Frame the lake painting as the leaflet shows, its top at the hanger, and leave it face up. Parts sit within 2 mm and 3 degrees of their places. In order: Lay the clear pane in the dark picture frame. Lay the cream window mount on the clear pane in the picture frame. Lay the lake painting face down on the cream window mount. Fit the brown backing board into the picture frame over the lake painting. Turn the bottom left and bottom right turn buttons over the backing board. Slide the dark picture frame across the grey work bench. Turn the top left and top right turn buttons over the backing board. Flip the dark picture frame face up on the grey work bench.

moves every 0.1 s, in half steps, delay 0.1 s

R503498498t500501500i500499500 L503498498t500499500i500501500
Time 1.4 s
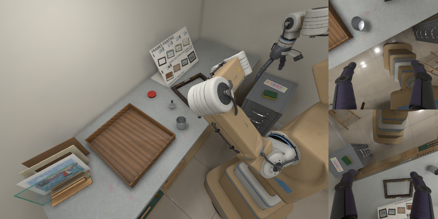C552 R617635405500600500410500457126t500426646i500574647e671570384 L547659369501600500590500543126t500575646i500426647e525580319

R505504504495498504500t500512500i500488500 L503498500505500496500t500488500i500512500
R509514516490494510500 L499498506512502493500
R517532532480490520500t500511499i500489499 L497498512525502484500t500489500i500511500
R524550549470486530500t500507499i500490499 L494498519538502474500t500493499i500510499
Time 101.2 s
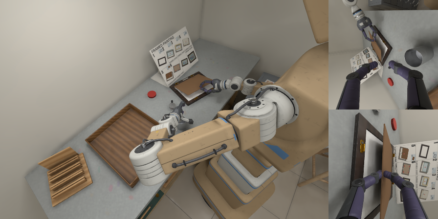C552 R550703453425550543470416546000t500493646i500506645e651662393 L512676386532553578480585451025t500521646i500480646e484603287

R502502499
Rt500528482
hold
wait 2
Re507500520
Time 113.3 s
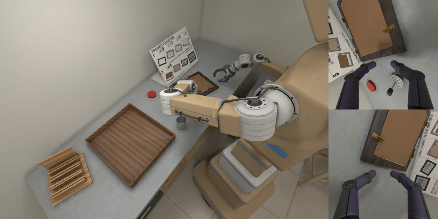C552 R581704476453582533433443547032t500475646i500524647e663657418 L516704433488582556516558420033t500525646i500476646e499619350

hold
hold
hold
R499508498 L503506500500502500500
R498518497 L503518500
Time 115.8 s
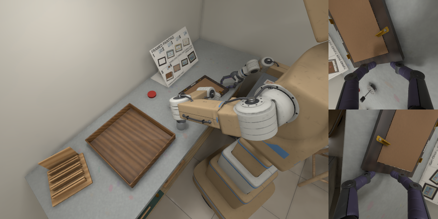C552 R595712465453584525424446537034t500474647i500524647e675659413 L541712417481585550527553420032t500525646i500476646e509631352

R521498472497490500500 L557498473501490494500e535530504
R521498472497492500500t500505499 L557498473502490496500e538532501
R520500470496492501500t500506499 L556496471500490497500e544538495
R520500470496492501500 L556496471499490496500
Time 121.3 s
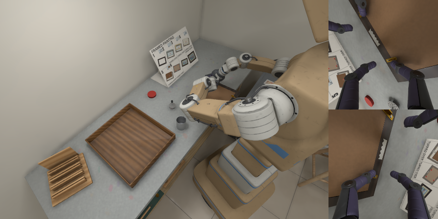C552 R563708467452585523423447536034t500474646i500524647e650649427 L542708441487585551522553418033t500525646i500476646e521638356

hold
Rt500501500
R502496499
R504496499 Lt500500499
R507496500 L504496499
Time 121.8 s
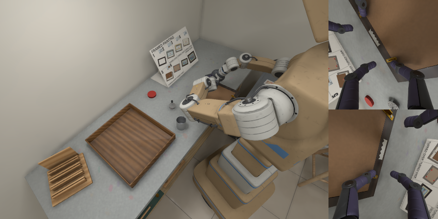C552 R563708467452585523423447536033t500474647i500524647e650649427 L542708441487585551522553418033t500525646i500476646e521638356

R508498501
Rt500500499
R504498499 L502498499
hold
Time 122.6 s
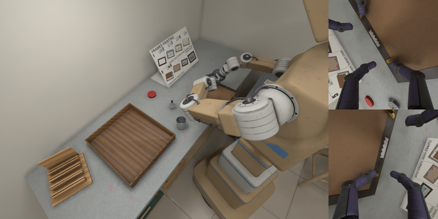C552 R564708468452585523423447536032t500475645i500524647e651649427 L543708441487585551522553418033t500525646i500476646e521638356

R502496499
hold
R500496497
R499494496 L501496494
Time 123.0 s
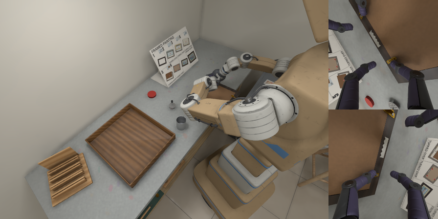C552 R564708468452585523423447536033t500475646i500524647e651649427 L543708442487585551522553418033t500525646i500476646e522637357

R500490493 L500490493
R500482493 L498482491
R500476493 L498476494t500500499
R499472496 L499474496
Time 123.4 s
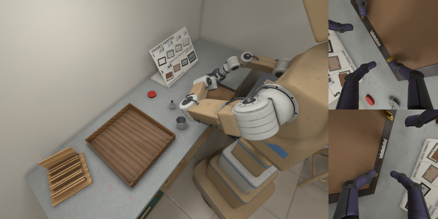C552 R564705467452585523423447536033t500475646i500524647e651649427 L543705441487585552522553418032t500524646i500476646e521638356

R500476497 L499478496t500501500e495490506
R500484497 L499486496
L500492497
hold
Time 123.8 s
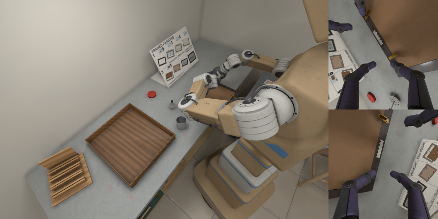C552 R564702466452585523423447536033t500475646i500524647e651649427 L543702440487585551522553418033t500525646i500476646e519636356

hold
hold
R505482494512486499500t500497500i500503500 L500476497
R510468490524468499500 L499456496500502500500
R516466488539452499500i500503500 L487450482499508496500
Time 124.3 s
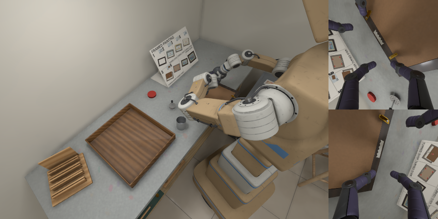C552 R564701466451584523422446531034t500474646i500525647e652649427 L543700440487585551522553418033t500525646i500476646e519636356

R520474483549438496500 L470456463497514490500
R522486476554432495500 L448476437496524485500
R524494472556432495500 L432496416497534480500
R527498470559436496500 L427502405503540480500
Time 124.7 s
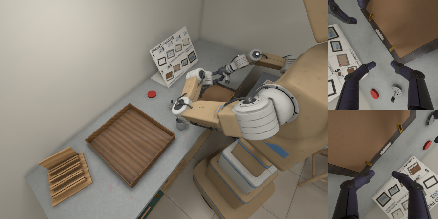C552 R569695462441575528420448470039t500472646i500528647e669648432 L535692431501586551515551415033t500525646i500476646e506636343

R532500466562436496500 L426496400510540480500
R534500462562438496500 L430488403516540485500
R536500461562440496500 L433480403522540489500e449464374
R540502460564440495500 L434474402527540490500
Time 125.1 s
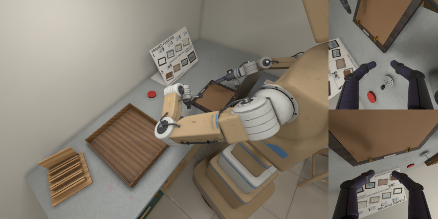C552 R574695456430565530441472424039t500472646i500528647e681646433 L522691413523581554499556417033t500525646i500476646e494634322

R542504456565442497500 L440470403531538492500
R549504451569442499500 L442464401535538497500
R553506448572444499500 L444460402536538501500
R554506445573448501500 L452460411535534504500
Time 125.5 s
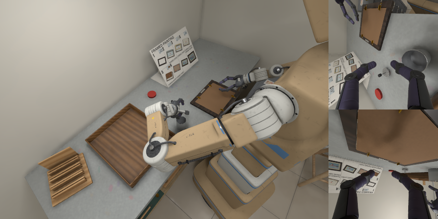C552 R583696447420554525480516403039t500472646i500528647e694643432 L510685392542567561481572433033t500525646i500476646e488624297

R555508444573450501500 L462464426531528502500
R563516441576450501500 L473470443524522502500
R564526442575454504500 L483480463517514502500
R564544442572458506500 L494488482
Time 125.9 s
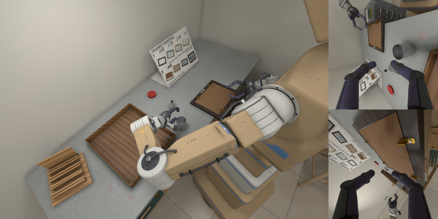C552 R596699433410540518518570430039t500472646i500528647e707640426 L501677376554554564466584457033t500525646i500476646e487613284

R563560443568462507500
R551560455554472505500 L502498499
R536550468538482504500
R520528483520490503500 L502498499
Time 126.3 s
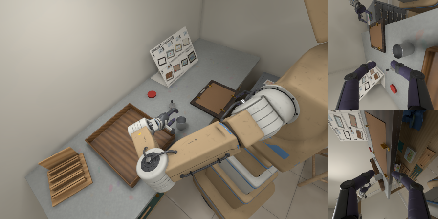C552 R608710423405530511526593473039t500472646i500528647e708644420 L501676374555553565465585460033t500525646i500476646e487613284

R506508495
R502502499
hold
hold
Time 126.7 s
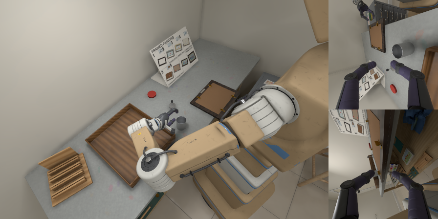C552 R609713421405528509526594478039t500472646i500528647e707645419 L501676374555553564465585460033t500525646i500476646e487613284

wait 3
R501498502 L504498499
hold
hold
L503496500
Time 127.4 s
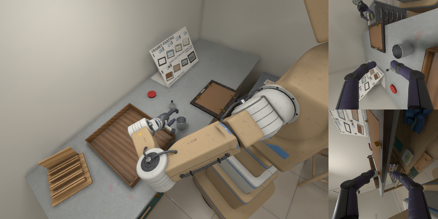C552 R609713422405529510526594478039t500472646i500528647e707645419 L501676374555553564465585460033t500525646i500476646e487613284

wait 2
R493502498
R482508499
R470512500
R464514499
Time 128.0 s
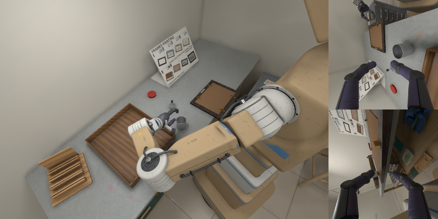C552 R607714422405528509526594478039t500472646i500528647e705647419 L501676374555553564465585460033t500525646i500476646e487613284

R464510502
R469506505
R470504507
R473500507
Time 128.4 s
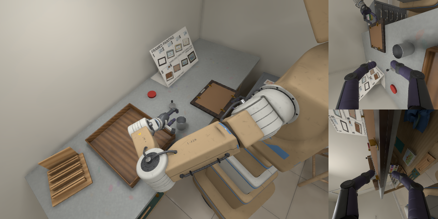C552 R599717422405528510526594478039t500472646i500528647e699650418 L501676374555553564465585460033t500525646i500476646e487613284

R478500507
R485500504
hold
R500498500
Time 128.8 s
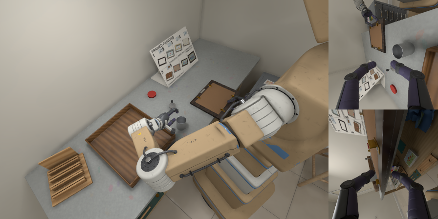C552 R594717423405528510526594478039t500472646i500528647e696652418 L501676374555553564465585460033t500525646i500476646e487613284

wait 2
Rt500506500i500495500
hold
Rt500506500i500495500
Rt500506500i500495500
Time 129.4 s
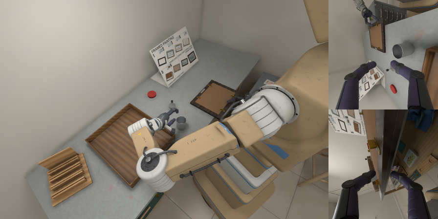C552 R594717423405529510526594478032t500476646i500525647e695652419 L501676374555553564465585460033t500525646i500476646e487613284

Rt500506500i500495500
Rt500506500i500495500
Rt500506500i500495500
Rt500501500i500495500
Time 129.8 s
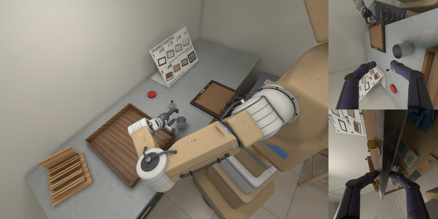C552 R594717423405529510526594478020t500482646i500519647e695652419 L501676374555553564465585460033t500525646i500476646e487613284

Ri500495500
Ri500495500
Ri500495500
Rt500503499i500499499
Rt500515494i500483492
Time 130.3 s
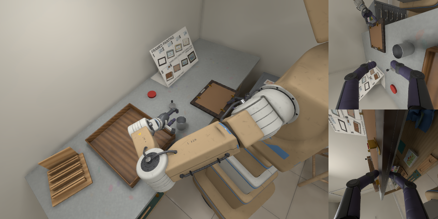C552 R594717423405529510526594478014t500483647i500514647e695652419 L501676374555553564465585460033t500525646i500476646e487613284

Rt500526487i500468481
Rt500532481i500458470
Rt500530482i500459471
R503490500499500498500i500459471
R503478500498500497500t500529484
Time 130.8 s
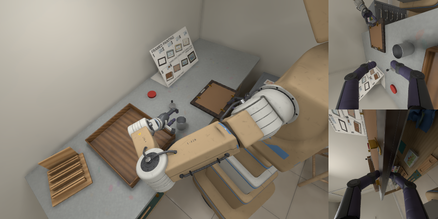C552 R594717424405528510526594478010t500486645i500513646e695652418 L501676374555553564465585460033t500525646i500476646e487613284

R496456505495500496500t500528484i500458471
R492434509492500493500
R485416514490500490500
R480408517489500488500e515448554
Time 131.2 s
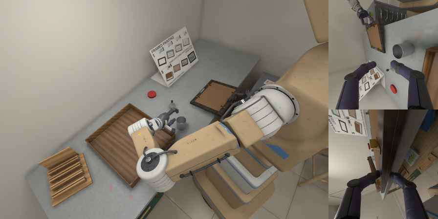C552 R592707425406534508531592474009t500487645i500512646e699647424 L501676374555553564465585460033t500525646i500476646e487613284

R473408525486500485500
R467412529481498482500
R461416534479498478500
R454420539477498475500
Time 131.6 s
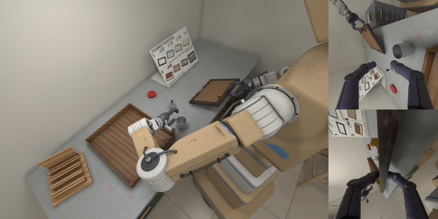C552 R585687431413549502544581462008t500486645i500511645e699633439 L501676374555553564465585460033t500525646i500476646e487613284

R449426543474500472500i500461474
R446428548472500466500
R444438552471500464500
R439444558470500463500
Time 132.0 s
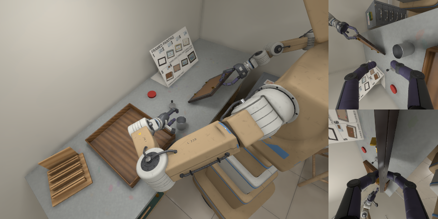C552 R575675439424565493559563450008t500486645i500511645e687623449 L501676375555553564465585460033t500525646i500476646e487613284

R439448555468502464500
R447448547468508464500
R461446534468516467500
R475440516469526471500
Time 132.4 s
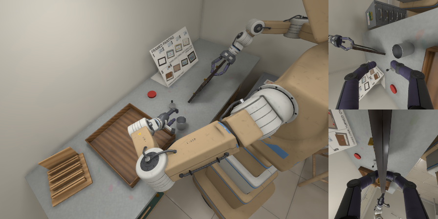C552 R564666449443579478570532436008t500486645i500511645e660609456 L501677375555553564465585460033t500525646i500476646e488612284

R486446505475536476500
R489458498480544483500
R486472495484550489500
R481484492489552496500
